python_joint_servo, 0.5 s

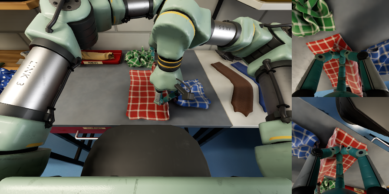R joints 98 22 -74 125 -117 127 152, 341 -60 883, -1 0 -100, 2 100 0, 2, tips 0 -10 143, 5 5 142, -10 2 143. L joints 110 -4 -105 58 -103 100 -50, 592 -59 883, 15 0 -99, 20 -98 3, 2, tips 0 8 143, 2 -8 142, -11 1 144. Torso joints 175. Base. Head 0 52. Camera 101 -1 1204, 62 0 -79, 0 -100 0
right.servo_j([1.711, 0.383, -1.283, 2.184, -2.045, 2.214, 2.656])
right.gripper.move(0.002)
right.move_thumb(0.000, -0.010, 0.143)
right.move_index(0.005, 0.005, 0.142)
right.move_middle(-0.010, 0.002, 0.143)
left.servo_j([1.920, -0.062, -1.826, 1.018, -1.804, 1.747, -0.873])
left.gripper.move(0.002)
left.move_thumb(0.000, 0.008, 0.143)
left.move_index(0.002, -0.008, 0.142)
left.move_middle(-0.011, 0.001, 0.144)
torso.move(0.175)
base.move(0.000, 0.000, 0.000)
head.move(0.002, 0.900)

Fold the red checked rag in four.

right.servo_j([1.665, 0.278, -1.331, 2.141, -2.111, 2.176, 2.707])
right.gripper.move(0.017)
right.move_thumb(0.000, 0.009, 0.130)
right.move_index(-0.017, -0.010, 0.123)
right.move_middle(0.017, -0.010, 0.122)
left.servo_j([1.866, 0.037, -1.810, 1.094, -1.837, 1.753, -0.891])
left.gripper.move(0.022)
left.move_thumb(0.000, -0.011, 0.130)
left.move_index(-0.020, 0.012, 0.121)
left.move_middle(0.020, 0.012, 0.120)
